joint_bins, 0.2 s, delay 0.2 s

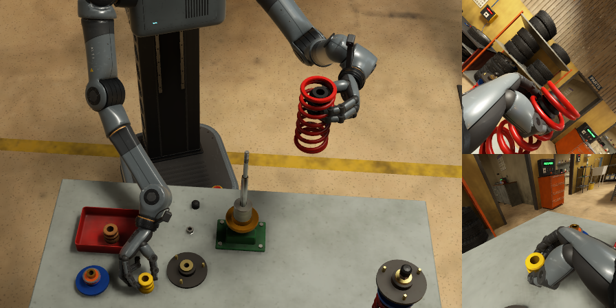R joints 33 13 -31 44 -33 -50 149, 748 -257 34, 69 14 -71, 20 -98 0, 35, tips 16 18 124, 25 69 125, 6 70 125, -13 40 65. L joints 35 33 6 101 74 -47 61, 703 198 534, 24 -97 0, -97 -24 -10, 37, tips 20 -11 124, 25 -66 124, 6 -63 125, -14 -43 56. Torso joints 661. Base. Camera 1735 -347 1725, -61 20 -77, 27 96 3

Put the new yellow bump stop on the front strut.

122 137 131 166 145 110 101 50 128 129 128 128 128 128 128 128 128 128 128 127 129 128 128 128 128 128 128 58 128 128 128 128 128 128 128 128 128 128 128 128 127 128 128 128
